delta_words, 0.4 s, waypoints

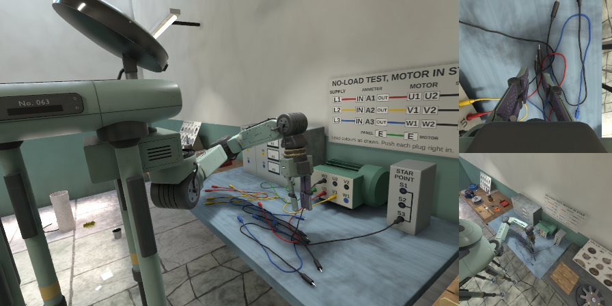R 190 336 680, 4 99 -16, -96 0 -29, 26. Base. Camera 437, -2 23 97, 100 8 0

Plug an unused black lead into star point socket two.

R left 1 down 19 near 12 cw 3
